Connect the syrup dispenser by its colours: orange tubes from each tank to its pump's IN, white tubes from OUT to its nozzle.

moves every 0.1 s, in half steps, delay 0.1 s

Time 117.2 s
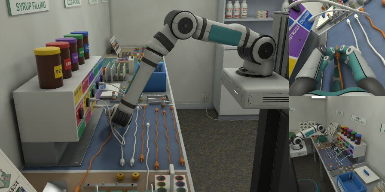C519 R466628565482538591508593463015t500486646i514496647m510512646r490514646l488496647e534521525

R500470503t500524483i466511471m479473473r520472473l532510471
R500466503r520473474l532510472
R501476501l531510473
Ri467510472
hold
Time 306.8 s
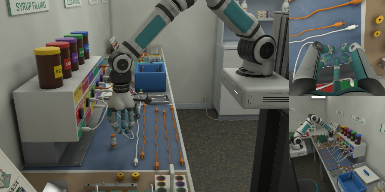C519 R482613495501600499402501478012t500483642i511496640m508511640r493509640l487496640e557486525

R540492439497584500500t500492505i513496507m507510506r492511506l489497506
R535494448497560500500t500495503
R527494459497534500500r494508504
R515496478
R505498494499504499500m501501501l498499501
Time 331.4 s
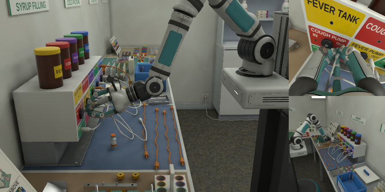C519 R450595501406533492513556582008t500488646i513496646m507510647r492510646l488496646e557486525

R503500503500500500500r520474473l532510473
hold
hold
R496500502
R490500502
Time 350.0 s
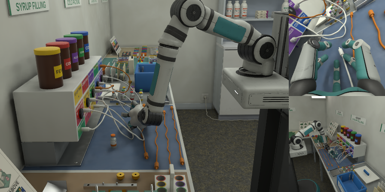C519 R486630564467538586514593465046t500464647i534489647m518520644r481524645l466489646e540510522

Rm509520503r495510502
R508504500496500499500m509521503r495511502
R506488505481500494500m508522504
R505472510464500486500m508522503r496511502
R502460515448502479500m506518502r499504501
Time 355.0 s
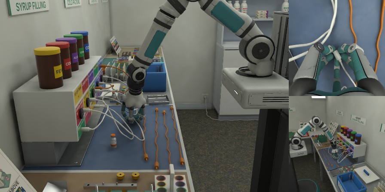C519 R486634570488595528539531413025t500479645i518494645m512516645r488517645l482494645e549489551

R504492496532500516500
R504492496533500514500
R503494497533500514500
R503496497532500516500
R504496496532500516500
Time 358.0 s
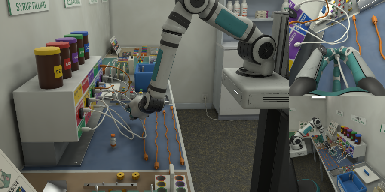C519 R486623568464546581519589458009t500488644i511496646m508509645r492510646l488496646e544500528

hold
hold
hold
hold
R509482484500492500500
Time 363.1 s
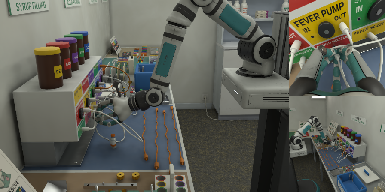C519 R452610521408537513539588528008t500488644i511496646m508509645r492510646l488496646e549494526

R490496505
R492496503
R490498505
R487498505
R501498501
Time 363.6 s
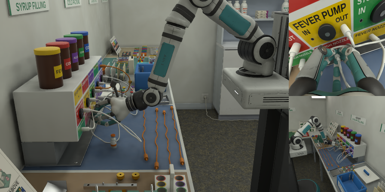C519 R450610521408537513539588529008t500488644i511497646m508509645r492510646l488497646e549495526

R503498503
hold
hold
hold
hold
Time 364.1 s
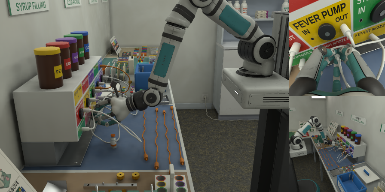C519 R450610521408536513539588528008t500488644i511497646m508509645r492510646l488496646e549494526

hold
R493498505
R486498506
R482496505
R478496504
R478496504
R472498504
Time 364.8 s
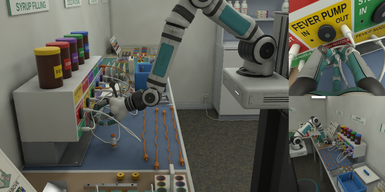C519 R449610521408537513539588528008t500489644i511497646m508509645r492510646l488497645e548495527

R466498504500498500500
R463496504
hold
R472498504
hold
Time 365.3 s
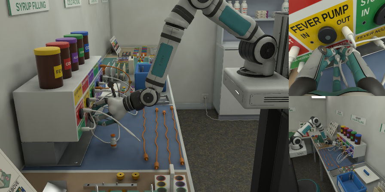C519 R447610521408536513538588528008t500489643i511498645m508510645r492510646l488498645e547496527

hold
R485498505t500517489i471507477m482476477r519476477l528507478
R497498506t500505496i486503489m491488489r510488489l514503490
R502498504t500492502i505497499m502504499r498504499l496497499
R502498504t500487503i512495501m507510501r494510501l489495501
R507496504t500486503i513495502m507511502r494511502l488495502
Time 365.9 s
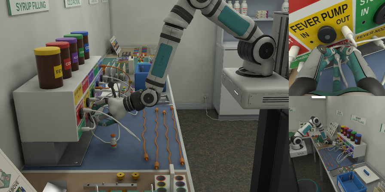C519 R448610521408536513538588528017t500483645i514497644m510513644r490513645l484495645e548495527

R516494504t500488503i513494503
R524490503t500491502i511495502m502503501r498503501l496499501
R533486503t500494501l500501500
R538478503t500497501i507497501l501501500
R538472503t500504498i496501498m496495497r504494497l506502497
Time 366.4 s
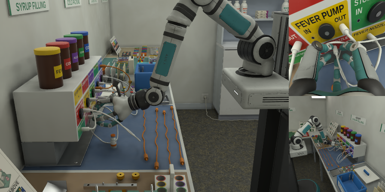C519 R454608521408537512539588529037t500471647i526491646m515520647r485520647l476493647e551492527

R526480502t500513495i484505493m491487493r510486492l515504493
Rt500520490i474509486m485480486r516479485l523507486
R504498501t500518491i476508486m487482486r516479483l521507486
Rt500491505i511497506m507511506r495509504l488496506
Ri515496508m511516508r494513505
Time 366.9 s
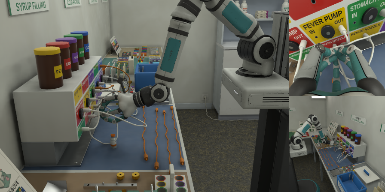C519 R457606521408537512539588529010t500487641i509496639m506508640r490511643l493498637e553489527

Rm512517509r494514506
Rt500494503m505508504r496509504
Rt500496501m500501500r498504501
Rt500497501m498497499r501498499
Rr502496498
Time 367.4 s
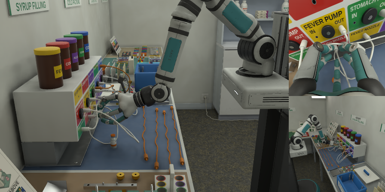C519 R457606521408537512539588529039t500474647i523493646m516522647r484524648l477492646e553489527

Rm499498499
Rr501497499
hold
Rt500499500
Rt500501500r501498500
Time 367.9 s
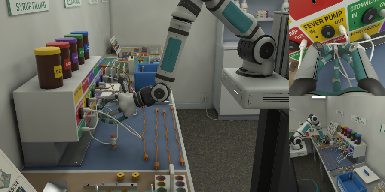C519 R457606521408537512539588529034t500475647i523493646m514520646r485520647l477492646e553489527

hold
R503496503
R514492502r501498499
R527488503499498499500
R540484501500498497500t500499500r502499499
R550482502501496496500r501500500
R552480499501496496500r500501500
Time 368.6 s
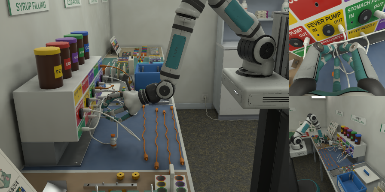C519 R465603521408538511540587530033t500475647i523493646m514520646r486519646l477492646e558484527

R554478498500498497500
R559474492491506498500t500501499
R563468485479518497500
R557468479457540499500t500501500
R549470477438560502500
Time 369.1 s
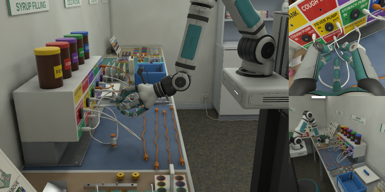C519 R481596517411543516544589509033t500476646i523493646m514520646r486519646l477492646e571475525

R541476473428572504500
R537480469425574504500
R531486469425576504500
R529490469427576506500
R524494468428578504500
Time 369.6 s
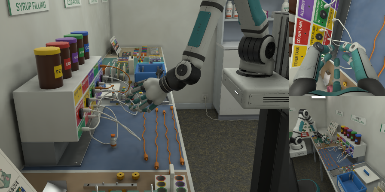C519 R491592510428558538516567428033t500476647i523493646m514520646r486520646l477492646e581472522

R523496469429578503500
R521500471431578501500
R520504472432580500500
R517506472433584498500
R517506472436584495500
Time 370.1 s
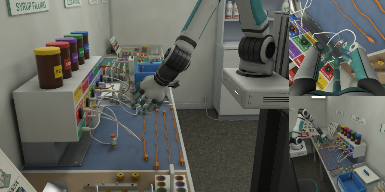C519 R497594501457583536449511414033t500476647i523493646m514520646r486520646l477492646e582471523

R516510474440586494500
R517512475442588492500
R516518477446588488500
R516524480448588485500
R515536481453590481500
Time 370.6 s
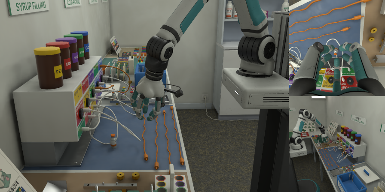C519 R501599493485598511402488482033t500476647i523493646m514520646r486520646l477492646e578472526

R513544482460586479500
R510552490477554481500
R506552497492520488500
R503534500500502494500
hold
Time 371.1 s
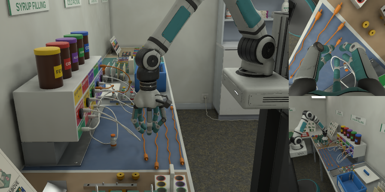C519 R503611489500600496403501525033t500476647i523493646m514520646r486520646l477492646e569477525

hold
R504498504500500500500
hold
hold
R501498501
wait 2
R497530500500498500500
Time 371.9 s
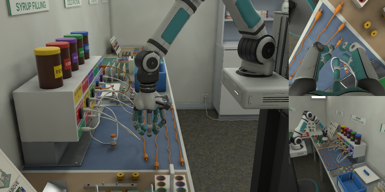C519 R503611489501600496403501525033t500476647i523493646m514520646r486520646l477492646e568477525

R491562498500494500500
R489574498501494501500
R490568499500494503500
R494560500
R497552500
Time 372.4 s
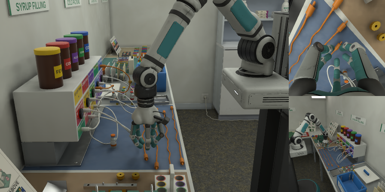C519 R501628489500600497402501520033t500476647i523493646m514520646r486520646l477492646e558487520

R501540501
R503526503
R501512501
R501506501t500502500m499499500r501499500l501500500
R501502501i499500500
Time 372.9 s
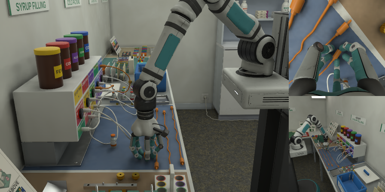C519 R501636489500600497402501520033t500476647i523492646m514520646r486520646l477492646e555491518

R503500500t500503499i496501499m498497499r502497499l503501499
Rt500503499m498497499r502497499l503502499
R501498499497500500500m498497499r502497499l503501499
R501494501483500498500i498501499l502501499
R502490507469500496500i498501499m499498499l502501499
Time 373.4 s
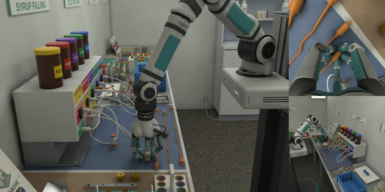C519 R501636488500600496402501520026t500480646i520493646m512517646r488517646l480493645e555491518

R500488511462500494500
R500488511460500496500t500501500
R502490510460500496500t500498501i501500502m501502502r499502502l498500502
R500492508460500496500
R500494508460498496500r499501501
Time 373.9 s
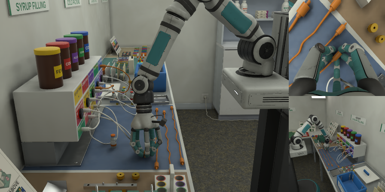C519 R501634489504593464402511519024t500480646i519494645m512516645r488517646l481493645e552490529

R499494510460500496500
R499494510460500496500l501500500
R500494511460500496500t500502500i498501500m498498500r501498500l502501500
R500494511460500496500t500502499i496501498m497496498r502497498l504501498
R499496513460500496500t500503499i495502498m497495498r503496498l505501498
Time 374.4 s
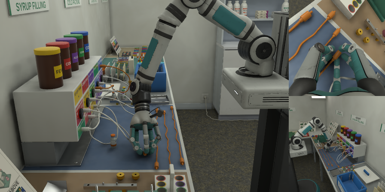C519 R500632491508571430403522512026t500479647i520494647m512517647r488517647l480493647e543498541

R499498513460500496500t500503499i496501498r503496498l504501498
R502498513465500497500l503501499
R502498507477500498500
Ri498501500
hold
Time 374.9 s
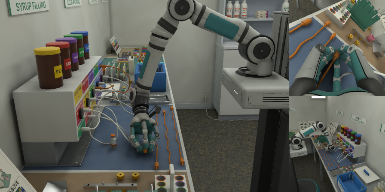C519 R500631492509549413404527505018t500483645i516495645m510513645r491514645l484494645e537508548

Rm499499500
R503498503l501501500
Rr501499500
Rt500503499i496501498m497497498r503496498l505502498
Rt500511494i486505491m491488491r509487491l515505491
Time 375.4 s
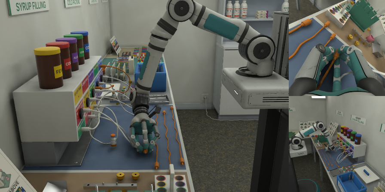C519 R500631492509549413404527505017t500483645i515495645m509512645r491513645l484494646e537508548

R501496501t500519488i475508481m485479481r515478481l526509481
Rt500521486i472509477m483476477r517475477l529510477
R501494501
R501494501t500519487m484478479r516477479
R501490501
